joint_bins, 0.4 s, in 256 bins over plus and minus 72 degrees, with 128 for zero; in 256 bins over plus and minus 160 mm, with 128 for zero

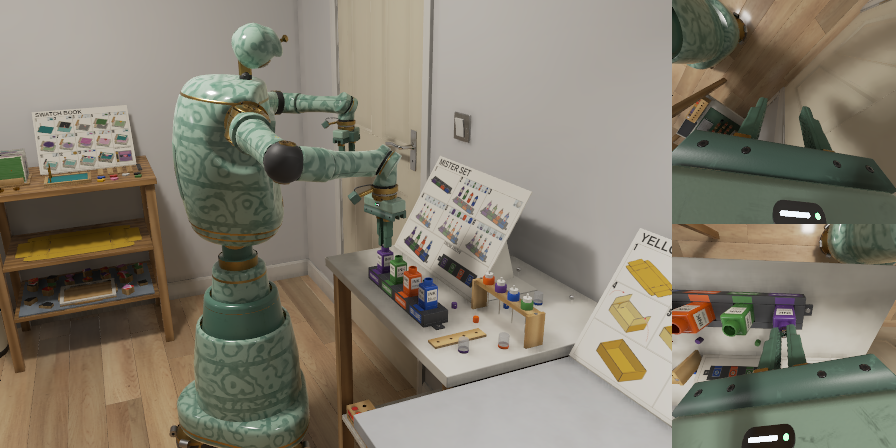R joints 76 80 -80 114 111 -96 35, 396 -408 113, 1 0 -100, -48 88 0, 10. L joints 65 73 -61 112 117 -111 27, 418 385 140, 0 -1 -100, 71 71 0, 46. Torso joints 336. Base. Camera 86 -1880 691, 12 94 -33, 99 -13 -3

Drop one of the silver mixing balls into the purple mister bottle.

128 128 128 128 128 128 128 55 128 128 128 128 128 128 128 100 128 128 128 128
